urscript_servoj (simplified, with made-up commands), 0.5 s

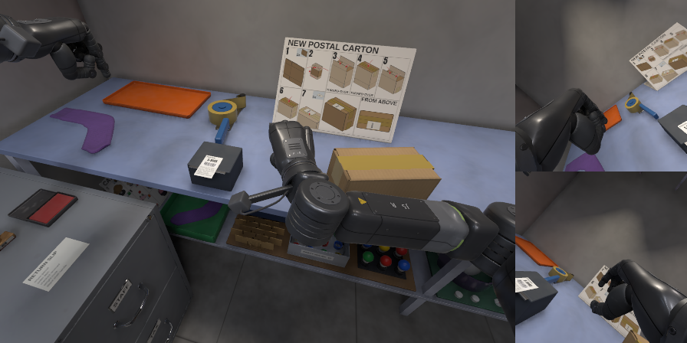R joints 73 37 -75 127 -10 -84 77, 555 -90 990, 76 1 -65, 65 4 76, 18, tips 15 24 125, 15 69 126, 7 43 74, -10 40 66, -21 39 60. L joints 92 51 -55 90 72 -55 13, 648 236 1118, 45 -21 -87, -79 36 -50, 0, tips 21 -44 80, 17 -48 125, 6 -44 74, -10 -40 66, -22 -39 60. Torso joints 215. Base. Head -6 36. Camera 140 -8 1306, 73 -8 -68, -10 -99 1
right: servoj([1.2762, 0.6529, -1.3029, 2.2133, -0.1719, -1.4744, 1.3469])
right: rq_move(208)
right: set_thumb([0.015, 0.024, 0.125])
right: set_index([0.015, 0.069, 0.126])
right: set_middle([0.007, 0.043, 0.074])
right: set_ring([-0.010, 0.040, 0.066])
right: set_little([-0.021, 0.039, 0.060])
left: servoj([1.5996, 0.8939, -0.9596, 1.5750, 1.2652, -0.9638, 0.2219])
left: rq_move(255)
left: set_thumb([0.021, -0.044, 0.080])
left: set_index([0.017, -0.048, 0.125])
left: set_middle([0.006, -0.044, 0.074])
left: set_ring([-0.010, -0.040, 0.066])
left: set_little([-0.022, -0.039, 0.060])
set_torso([0.215])
set_base([0.000, 0.000, 0.0000])
set_head([-0.1028, 0.6278])

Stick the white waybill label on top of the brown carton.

right: servoj([1.1647, 0.2557, -1.4929, 1.9060, -0.5712, -1.6754, 1.4438])
right: rq_move(224)
right: set_thumb([0.015, 0.027, 0.125])
right: set_index([0.015, 0.066, 0.125])
right: set_middle([0.006, 0.044, 0.074])
right: set_ring([-0.011, 0.041, 0.066])
right: set_little([-0.021, 0.039, 0.059])
left: servoj([1.6011, 0.8943, -0.9584, 1.5758, 1.2665, -0.9648, 0.2220])
left: set_ring([-0.010, -0.040, 0.067])
set_base([0.000, 0.000, 0.0001])
